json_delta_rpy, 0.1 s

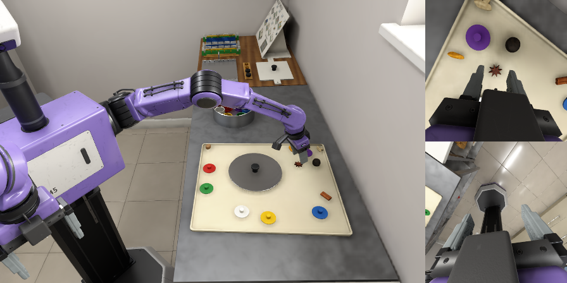R 401 -137 370, 0 0 -100, 0 -100 0, 94. L 490 693 57, 14 25 -96, 87 -48 0, 46. Base. Camera 840 -132 857, -54 54 -64, 74 67 -6

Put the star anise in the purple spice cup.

{"left": {"position": {"x": 0.4, "y": 0.3, "z": -5.7}}}
